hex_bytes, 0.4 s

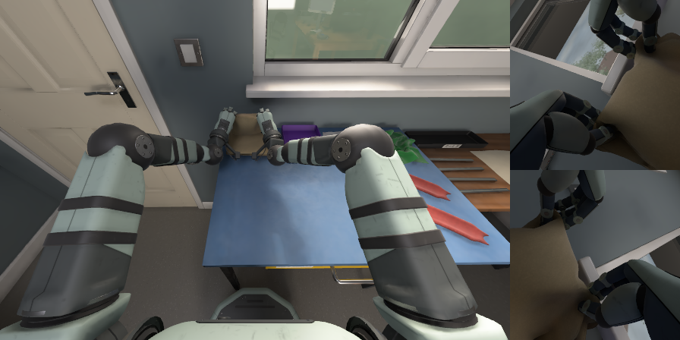R 30 374 605, 0 33 94, -36 -88 31, 3, tips 14 33 104, 19 48 106, 4 47 107, -11 41 103. L -94 371 605, 1 33 95, -36 88 -30, 2, tips 19 -34 104, 20 -50 106, 3 -47 105, -10 -42 102. Base. Head 0 49. Camera 1329, 0 75 66, 100 0 0

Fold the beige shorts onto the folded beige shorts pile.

87E6A671699C89F7F8FFF80080080080080080080080080080080080087D95771C66B8A27FAFFF800800800800800800800800800800800800800800800800800
